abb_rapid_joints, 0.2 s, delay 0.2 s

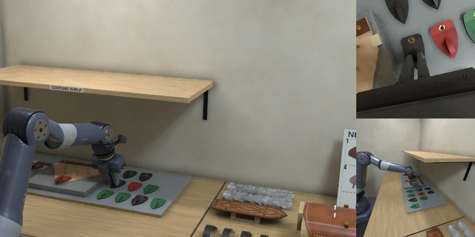R joints 8 32 70 1 54 -3, 636 -77 30, 41 -4 -91, -9 -100 0, 10. Torso joints 232. Base. Camera -804 -773 684, 92 30 -25, 31 -95 3
MoveAbsJ [8.1,31.8,69.9,1.2,54.1,-3.3], vmax, fine, tool0;
g_MoveTo 9.8;
Set_torso [231.7];
Set_base [0.0,0.0,0.0];

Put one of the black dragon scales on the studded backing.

MoveAbsJ [4.7,29.6,66.6,0.0,61.4,-0.6], vmax, fine, tool0;
g_MoveTo 0.0;
Set_base [0.0,-0.1,0.0];
